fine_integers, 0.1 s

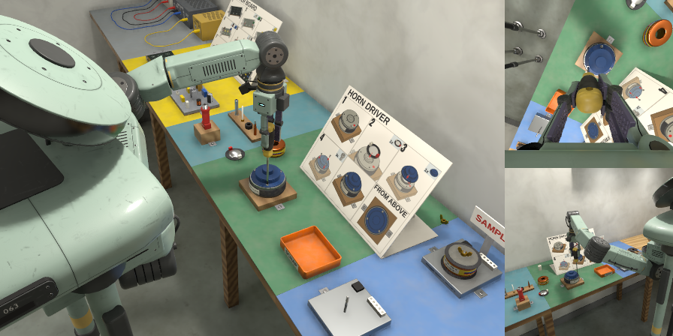R 687 148 230, 1 0 -100, 94 33 1, 31. Base. Camera -5 -594 924, 51 60 -62, 76 -65 0
68729,14766,22958,18170,25583,63,3065,0,0,0

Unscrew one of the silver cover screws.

68805,14701,23158,18245,25542,27,0,-1,1,0
